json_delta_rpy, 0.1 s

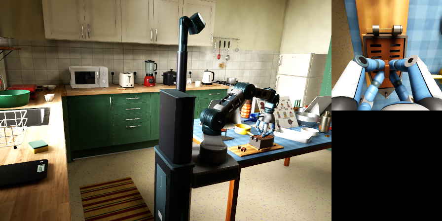R 632 235 106, -1 11 -99, 68 73 7, 17, tips 0 -18 156, 18 0 156, 0 18 156, -18 0 156. Base. Camera -586 -913 633, 37 90 -24, 93 -37 3

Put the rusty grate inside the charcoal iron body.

{"arm": {"position": {"x": 0.0, "y": 0.0, "z": -5.0}, "grip": 0.01}}
